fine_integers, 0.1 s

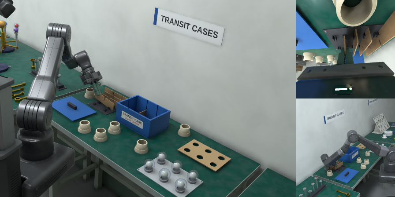R 646 39 865, -21 -63 -74, 95 -32 0, 2. Base. Camera -907 -827 1729, 84 31 -44, 39 -91 11
64556,3917,86505,21060,15191,-8064,201,0,0,0

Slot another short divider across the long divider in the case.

64284,3123,89320,22646,16337,-5783,0,-3,-3,0
